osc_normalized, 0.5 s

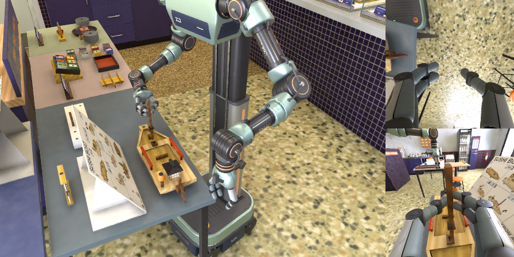R 323 -50 238, 33 93 -18, 94 -33 1, 5, tips 0 -11 144, 12 11 146, -12 11 146. L 397 496 197, 1 -2 -100, 9 100 -2, 41, tips 0 30 146, 12 -29 146, -12 -28 146. Base. Camera 920 1011 1024, -50 -63 -59, -77 63 -2

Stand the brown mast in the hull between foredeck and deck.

[-0.016, 0.020, -0.019, 0.006, 0.007, 0.007, 1.00, 0.000, 0.000, 0.000, 0.000, 0.000, 0.000, 0.000, 0.000, 0.000, 0.002, -0.002, 0.000, 0.000, 0.000, 0.000, 0.35, 0.000, 0.000, 0.000, 0.000, 0.000, 0.000, 0.000, 0.000, 0.000, 0.000, 0.000, 0.000]
